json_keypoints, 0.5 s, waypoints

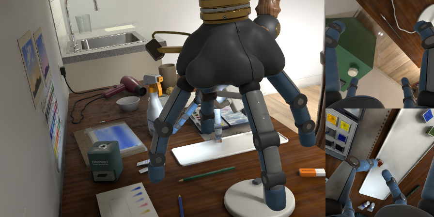R 493 67 41, 0 -1 -100, 32 95 -1, 22, tips 0 -21 179, 146 0 158, 0 21 179, -144 0 159. L 680 661 288, 0 0 -100, 0 -100 0, 195, tips 0 110 179, 110 0 179, 0 -110 179, -110 0 179. Base. Camera 848 1082 526, -17 -93 -34, -97 22 -12
{"right": {"points": [493.2, 67.2, 161.2, 486.1, 46.5, 41.3, 499.5, 86.5, 41.1], "thumb": [0.0, -21.0, 178.6], "index": [145.7, 0.0, 157.5], "middle": [-0.1, 20.8, 178.6], "ring": [-144.1, -0.1, 159.3]}, "left": {"points": [680.6, 661.4, 408.2, 680.3, 553.7, 288.2, 680.3, 769.1, 288.2], "thumb": [0.0, 109.7, 178.8], "index": [109.8, 0.0, 178.8], "middle": [0.0, -109.8, 178.8], "ring": [-109.8, 0.0, 178.8]}, "base": [0.0, 0.0, 0.000]}

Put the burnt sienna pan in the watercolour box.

{"right": {"points": [491.4, 64.9, 146.7, 484.7, 44.2, 26.8, 498.4, 85.0, 26.7], "thumb": [0.0, -20.7, 178.9], "index": [145.5, 0.0, 157.9], "middle": [-0.1, 21.1, 178.7], "ring": [-146.2, -0.1, 157.0]}, "left": {"points": [680.4, 661.3, 408.3, 680.2, 553.7, 288.2, 680.2, 769.1, 288.4]}, "base": [0.0, -0.1, 0.000]}
